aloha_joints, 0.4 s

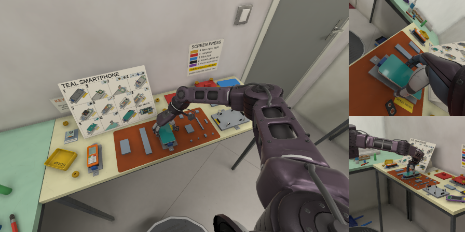R joints 77 42 -102 78 122 -50 -72, 506 -125 31, 0 0 -100, 0 100 0, 70, tips 13 -2 104, 20 81 105, 5 81 105, -8 34 55, -18 33 50. Torso joints 613. Base. Head -20 49. Camera 125 -29 580, 62 -23 -75, -34 -94 0
[1.345, 0.731, -1.781, 1.362, 2.136, -0.869, -1.262, 0.87, 0.013, -0.002, 0.104, 0.020, 0.081, 0.105, 0.005, 0.081, 0.105, -0.008, 0.034, 0.055, -0.018, 0.033, 0.050, 0.613, 0.000, 0.000, 0.000, -0.352, 0.849]

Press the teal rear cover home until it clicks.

[1.366, 0.742, -1.777, 1.385, 2.130, -0.882, -1.238, 0.87, 0.013, -0.002, 0.104, 0.020, 0.081, 0.105, 0.005, 0.081, 0.105, -0.008, 0.034, 0.055, -0.017, 0.033, 0.049, 0.613, 0.000, 0.000, 0.000, -0.352, 0.849]
